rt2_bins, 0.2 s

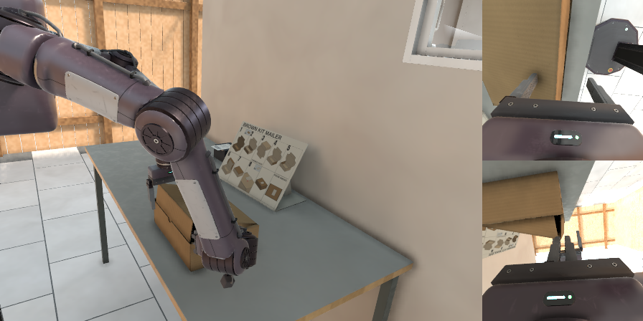R 429 -215 958, 0 94 -34, -100 1 4, 8. L 424 -3 960, 4 0 -100, -100 0 -4, 100. Base. Camera 76 -923 1461, 52 78 -34, 85 -53 6

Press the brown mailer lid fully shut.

0 128 128 128 128 128 128 234 127 128 124 128 128 128 24 128 128 128
